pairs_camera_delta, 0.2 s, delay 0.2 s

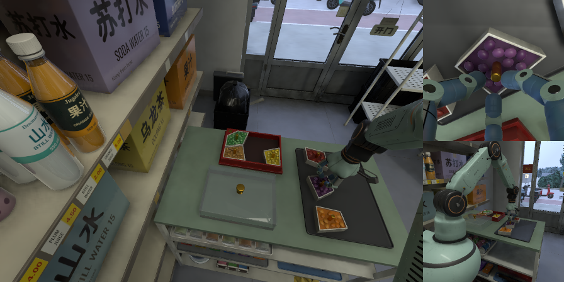R 429 138 739, -2 60 80, -96 20 -17, 19, tips 0 -18 146, 15 9 147, -15 9 147. Base. Camera 724, 0 -66 -75

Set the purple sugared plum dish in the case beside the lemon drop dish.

position x=-2 y=+17 z=+22 grip=-19 thumb thumb_x=+0 thumb_y=+8 thumb_z=+0 index index_x=-4 index_y=-2 index_z=-1 middle middle_x=+8 middle_y=-5 middle_z=-1
